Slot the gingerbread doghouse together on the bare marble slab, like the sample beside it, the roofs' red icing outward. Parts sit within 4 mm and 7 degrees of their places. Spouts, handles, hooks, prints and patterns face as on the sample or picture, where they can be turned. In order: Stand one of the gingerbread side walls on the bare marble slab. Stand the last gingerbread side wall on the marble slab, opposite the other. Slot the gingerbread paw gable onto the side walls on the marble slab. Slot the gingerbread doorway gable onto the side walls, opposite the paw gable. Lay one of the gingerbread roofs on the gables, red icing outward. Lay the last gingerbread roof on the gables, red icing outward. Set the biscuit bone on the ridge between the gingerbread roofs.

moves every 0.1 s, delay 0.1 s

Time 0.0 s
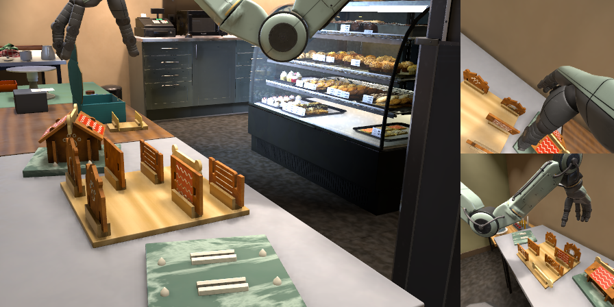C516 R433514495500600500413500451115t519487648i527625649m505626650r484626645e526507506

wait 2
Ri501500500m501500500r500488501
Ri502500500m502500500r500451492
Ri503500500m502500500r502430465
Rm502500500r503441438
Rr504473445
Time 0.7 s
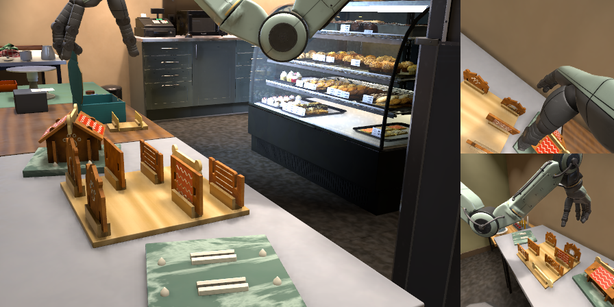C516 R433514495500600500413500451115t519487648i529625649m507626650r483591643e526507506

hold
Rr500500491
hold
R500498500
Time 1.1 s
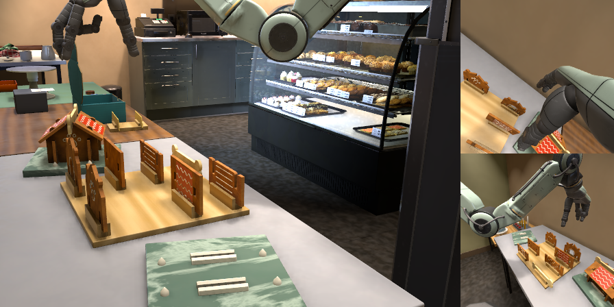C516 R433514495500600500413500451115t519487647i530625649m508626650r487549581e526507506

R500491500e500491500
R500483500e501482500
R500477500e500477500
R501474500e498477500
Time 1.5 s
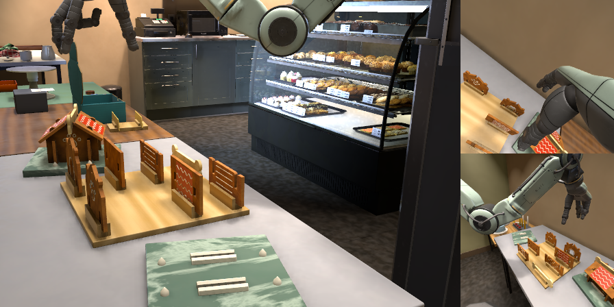C516 R433510495500600500413500451115t519487647i530625649m508626650r487549580e526503506

R500475500e498478500
R500478500e499479500
R500480500e500480500
R500480500e500480500
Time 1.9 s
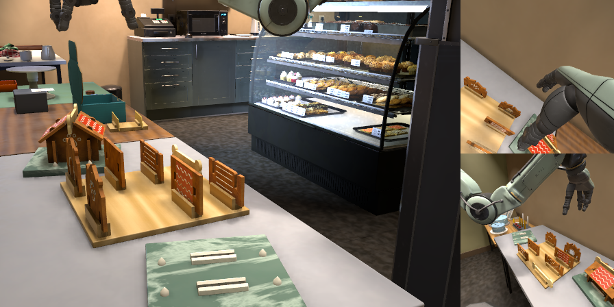C516 R433499495500600500413500451115t519487647i530625649m508626650r487549580e526493506

R500482500e501481500
R500488500e503484499
hold
hold
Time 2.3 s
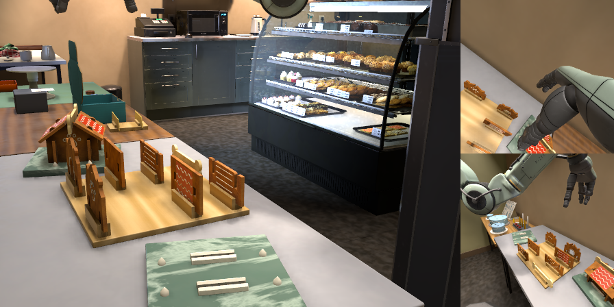C516 R433492495500600500413500451115t519487647i530625649m508626650r487549580e526485506

hold
hold
hold
R501501500t500502501i500495501m500498500
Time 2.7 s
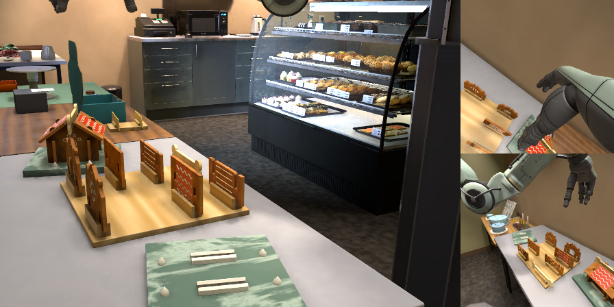C516 R433492495500600500413500451115t519487647i530625649m508626650r487549580e526484506

R502503500t500506501i500492501m500494500
R503508501t500509501i500490500m500491500
R504512501t500511501i500490500m500490500
R506517502t500509501i500490500m500489500
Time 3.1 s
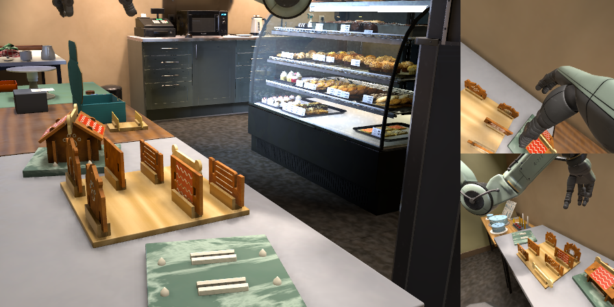C516 R434494495500600500413500451108t519492648i530616650m508620650r487549580e528486506

R507519503t500506500i500490500m500489500
R508521503t500504499i500489500m500489500
R508522502t500502498i500489500m500489500
R508523502500501500500t500506499i500489500m500489500
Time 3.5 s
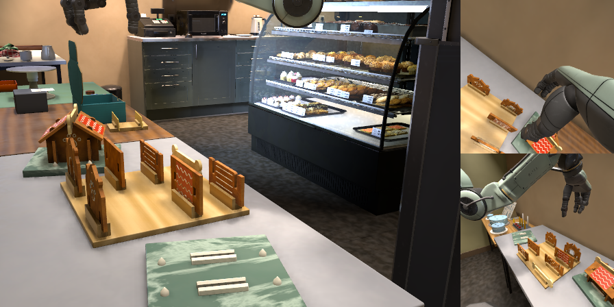C516 R437503496500600500413500451081t520502649i530601650m508604650r487549580e533490506

R507522503t500508500i500489500m500489500
R507521503t500510500i500489500m500489500
R508522503t500511500i500489500m500489500
R508522503t500511500i500489500m500489500
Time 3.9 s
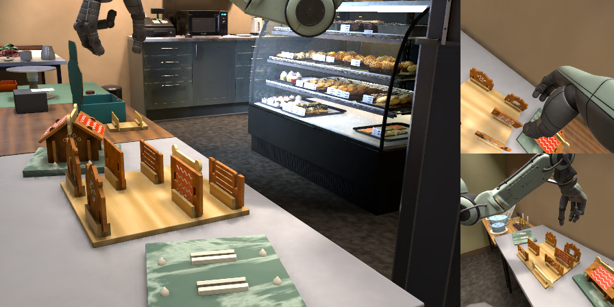C516 R440513498500600500413500451057t520512649i530587650m508590650r487549580e539494506

R508522502t500511500i500494500m500489500
R508522502t500511500i500494500m500495500
R507522502t500511500m500495500
R507523503t500511500
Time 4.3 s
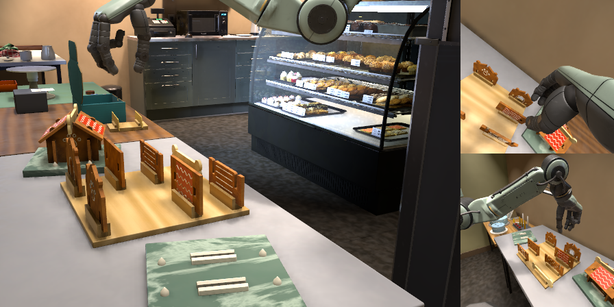C516 R444523499500600500413500451034t520526649i530578650m508579650r487549580e546498506

R507522503t500504499i500497499m500496499
R508522503500501500500t501515496i499492498m500491497r500500497
R508522503t500502500i500501500m501500500r499500500
R508522503t500502500i500501500m501500500r500500501
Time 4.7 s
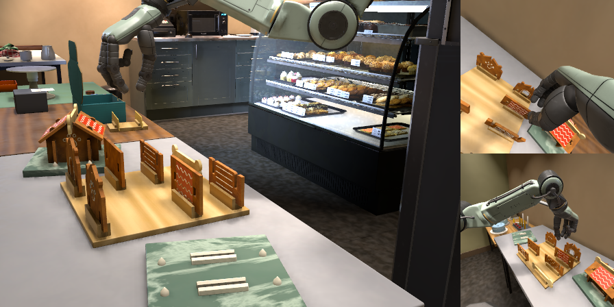C516 R447532500500600500412500452019t520535648i530573649m508574649r487549579e551501506

R507522502t500508498i500497499m500498499r500500498
R508522502t499499501i501502501m500502501r500500501
R508522503i501503501r500500501
R507522503
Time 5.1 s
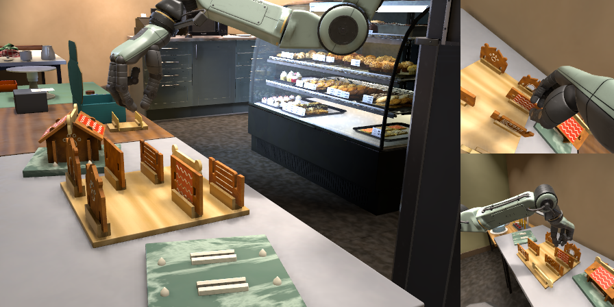C516 R450543501500600500412500452014t520540648i530573650m508574649r486548579e557503505

R507522502
R507522502
R507521502
R506518502500501500500
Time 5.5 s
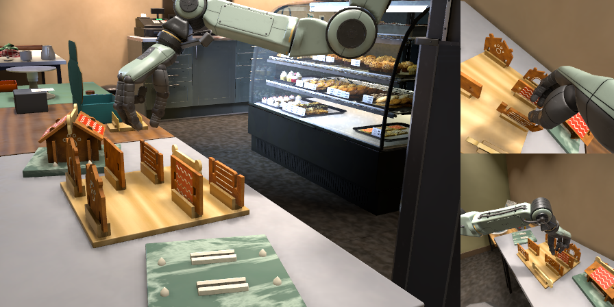C516 R454553502500600500412500452020t519537649i531576650m509576650r487549580e561505505

R504514502
R503509501
R502506500
R501503500
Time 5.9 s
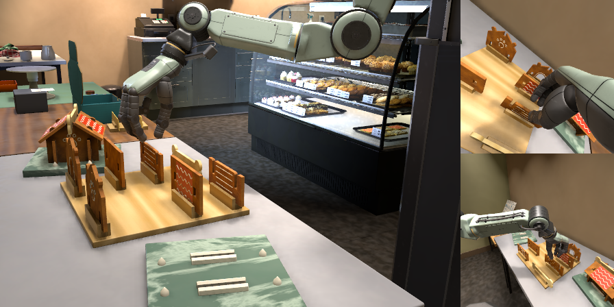C516 R455558503500600500412500453020t519537649i531576650m509576650r487549580e563505505

hold
hold
R499505500
R499511500
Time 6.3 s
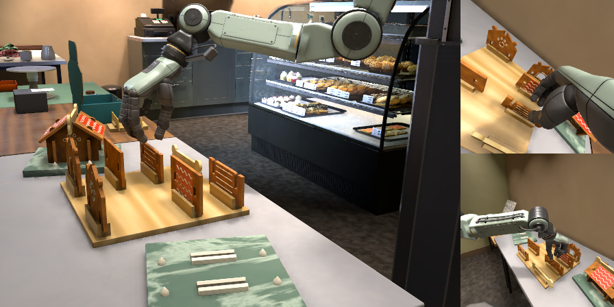C516 R455559503500600500412500453020t519537649i531576650m509576650r487549580e564506505

R500515500
R500517501501500500500t500503500i500497500m500498500
R500517501t501502500i500499500m500499500
R500515500t501506499i499497499m499497499r500500498
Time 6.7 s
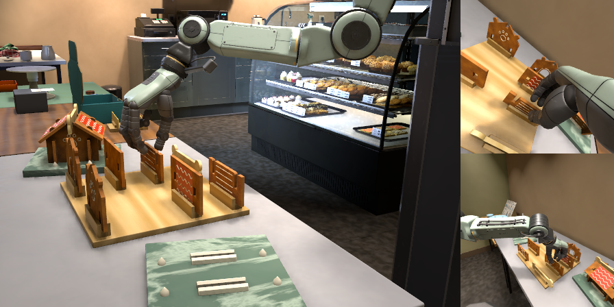C516 R455566503501600501412501453018t519538649i531575650m509575650r487549580e563505505

R501511499t500502500i500498500m500498500r500500499
R501506500t500504500i500495500m500495500r500500501
R500502500t500503500r500500501
R500501500t500504500i500495500m500495500
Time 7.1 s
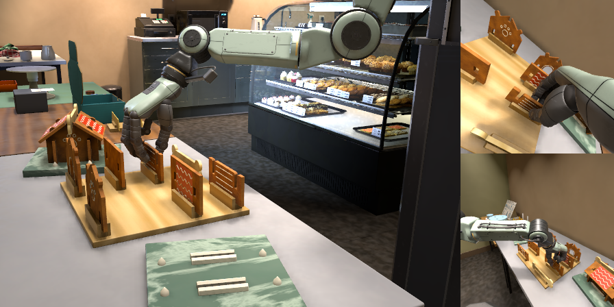C516 R455570503500600501412501453010t520542649i531571650m508571650r487548580e563505505

Rt500504500i500495500m500495500
Rt500504500i500495500m500495500
Rt500501500i500499500m500499500
Rt500505498i499498499m500499499r500500499
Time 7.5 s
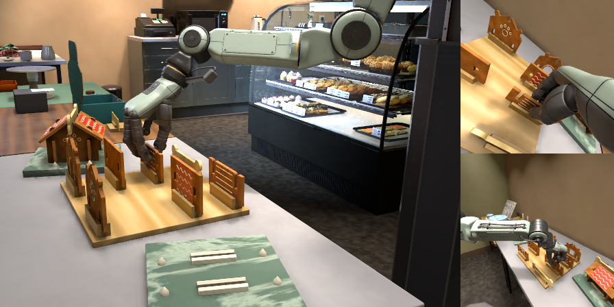C516 R455570503500600501412500453004t520544649i531567651m509567651r486549580e563505505

R500500500t501509497i499497498m499497498r500500496
R500496500t501510497i499496498m499496498
R500490500i499495498m499495498r500500496
R500480499r500500497
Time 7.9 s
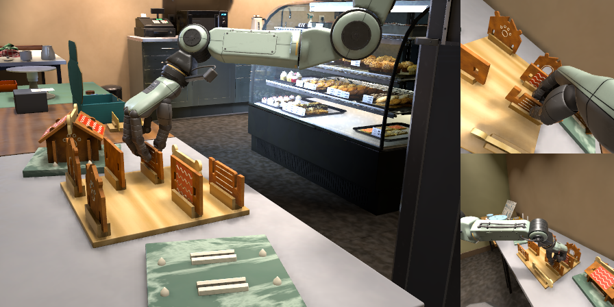C516 R455569503500600501412501453003t520545649i531567650m508567650r487549576e563505505

R501472497500499500500r500500497
R503464491500497500500r500501497
R506459484500494500500
R509461473500491499500r500501497
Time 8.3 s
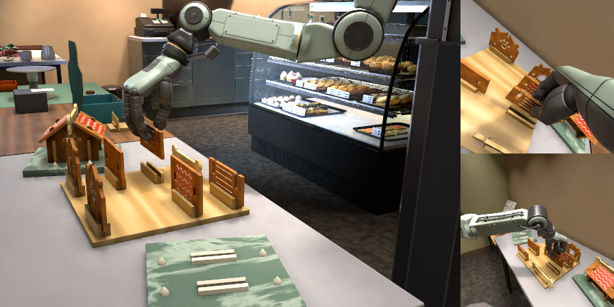C516 R456556501500600501413500450003t520545649i531567650m508567650r486549572e564506504

R512468464499489499500
R515477458499487499500r500501497
R517484454500485499500
R517491452500484500500
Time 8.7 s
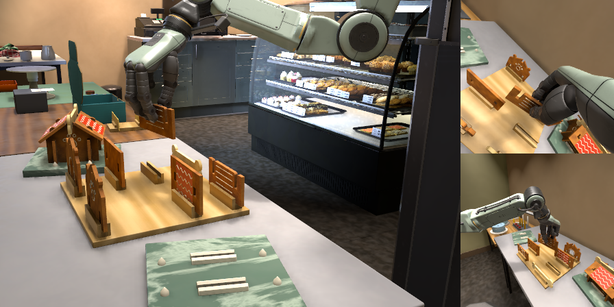C516 R462543485500600501424501436003t520545649i531567650m508567650r486550569e565506501

R517496451499484500500r500501499
R518500451499484499500
R518503452499484499500
R517506452499484499500
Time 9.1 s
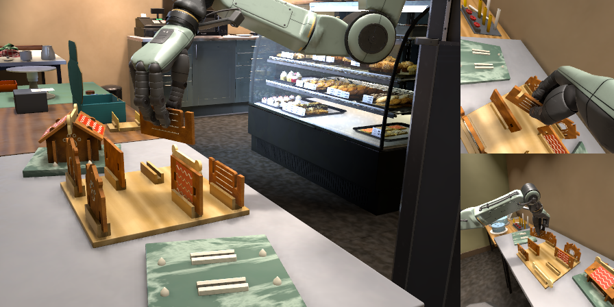C516 R470541463500600501441501419003t520545649i531567650m508567650r486551568e566507497

R517508452499485500500
R517509452499485500500
R518511452499485500500
R517511453499485500500
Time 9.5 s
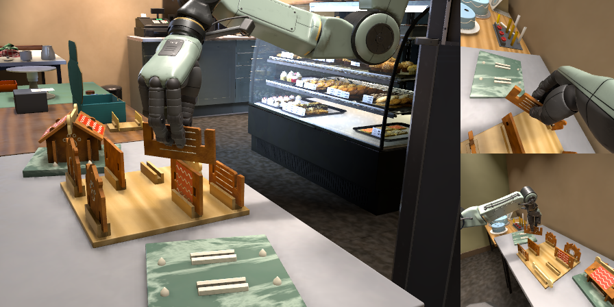C516 R478545442500600501462501408003t520545649i531567650m508567650r486552568e566506492

R517513453499485499500
R517514453499485499500
R516514454499485500500
R516515454498485500500
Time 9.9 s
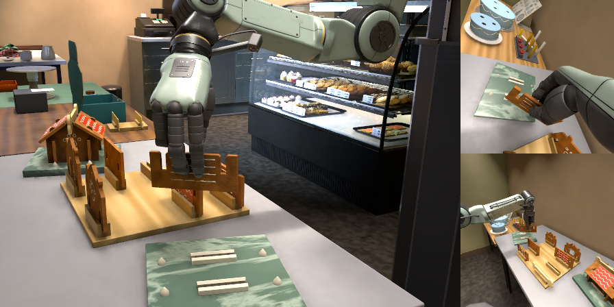C516 R486551421500600501484501401003t520545649i531567650m508567650r486552568e564505486

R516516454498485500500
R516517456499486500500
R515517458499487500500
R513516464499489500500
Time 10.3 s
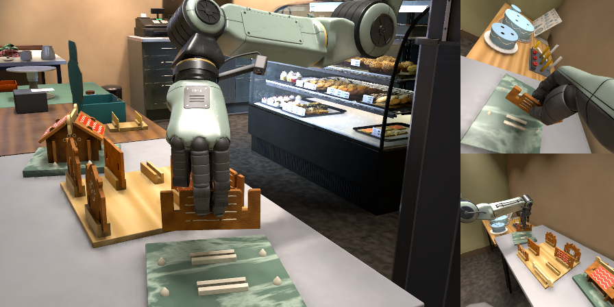C516 R492557404500600501504501400003t520545649i531567650m508567650r486552568e559502478

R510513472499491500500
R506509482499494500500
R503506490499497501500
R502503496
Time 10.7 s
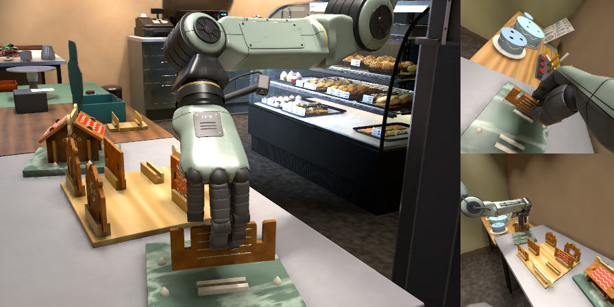C516 R497563391501600500518500402003t520545649i531567650m508567650r486552568e555498470

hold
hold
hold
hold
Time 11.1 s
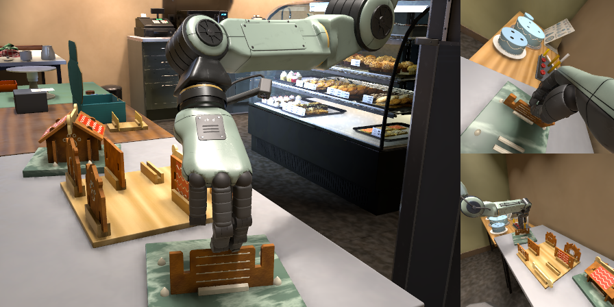C516 R498564390500600500519500402000t520551647i530564649m507563649r486552568e555498470

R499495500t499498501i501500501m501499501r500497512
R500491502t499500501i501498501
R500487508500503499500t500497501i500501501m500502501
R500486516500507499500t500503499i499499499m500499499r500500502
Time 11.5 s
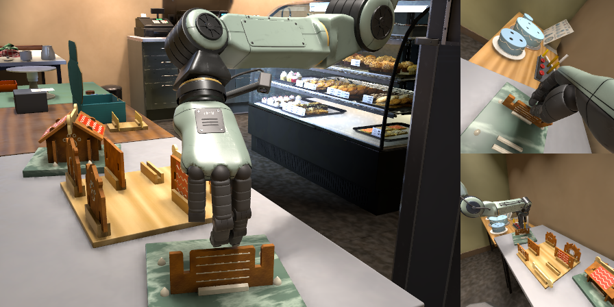C516 R497562390500600500519500402000t520549648i531564650m508563650r487548577e556499470

R500489527500512499500t501507498i499497499m500496499r500500497
R500493535500516499500t501508498i499496499m500495499
R500495539499518499500t500502499i500500499m500500499r500500498
R500496540499518499500t500493500i500507500m500507500r500500502
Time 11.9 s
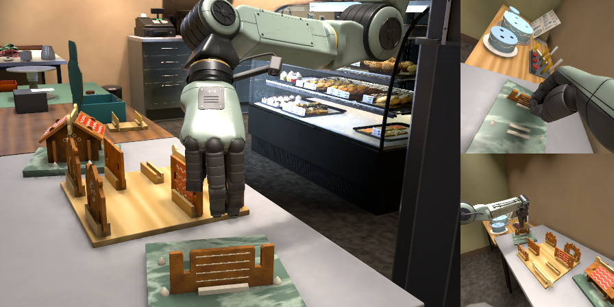C516 R497557403501600499498499400000t520551648i530563650m508562650r487548577e563503478

R500498540500518498500t500488500i501511500m500512500r500500503
R499498539501518498500t500488501i500510501m500511501
R499499539500518499500
R500499540500518499500
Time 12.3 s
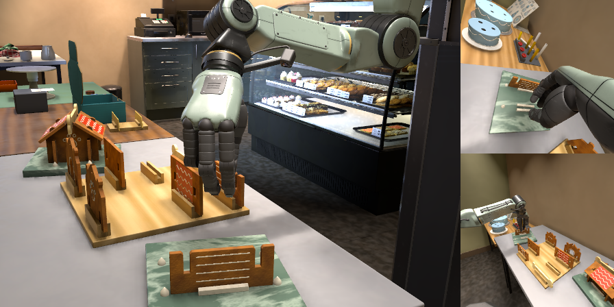C516 R497555420503600497471498404015t520540648i531574650m508574650r487548579e575508489

R500499540500518498500
R500500540500518498500
R500501539501518499500
R500501539501518499500
